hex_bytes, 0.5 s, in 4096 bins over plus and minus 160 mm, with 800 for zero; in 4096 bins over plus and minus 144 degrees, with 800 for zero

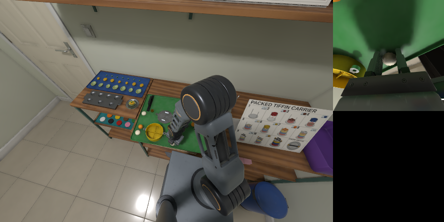R 50 720 255, 0 100 1, 78 1 -63, 34. Base. Head 14 55. Camera 744, 0 82 57, 100 0 0

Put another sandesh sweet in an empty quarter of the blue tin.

8AE8296487FE8007E4AC6800800800800800
